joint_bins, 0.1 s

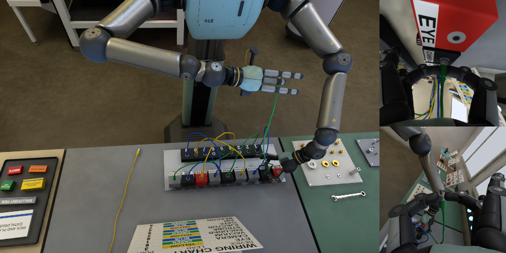R joints 87 40 -93 118 -7 11 133, 463 135 524, 0 99 -17, 77 10 63, 6, tips 0 -14 128, 23 88 141, 0 9 130, -23 78 145. L joints 64 38 -102 57 -37 35 -58, 588 202 69, 3 -65 -76, 99 10 -4, 7, tips 0 15 128, 23 -77 145, 0 -10 130, -23 -78 145. Torso joints 849. Base. Camera 974 -240 1049, -56 10 -83, 10 99 5

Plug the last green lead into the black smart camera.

128 128 128 129 128 128 128 0 128 128 128 128 128 128 128 128 128 128 128 128 129 129 129 130 127 127 129 0 128 128 128 128 128 128 128 128 128 128 128 128 128 128 128 128
